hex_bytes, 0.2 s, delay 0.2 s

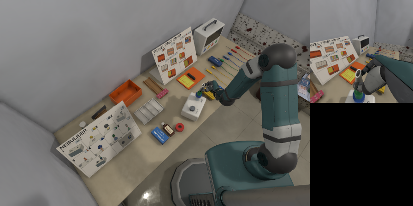R 319 883 624, -57 74 36, 54 0 84, 10, tips 15 30 124, 15 65 125, 7 45 63. Base. Camera 1904, 1 87 50, 100 -1 0

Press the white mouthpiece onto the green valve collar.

7DC7EF827800800800FFF800800800800800800800800800800800800
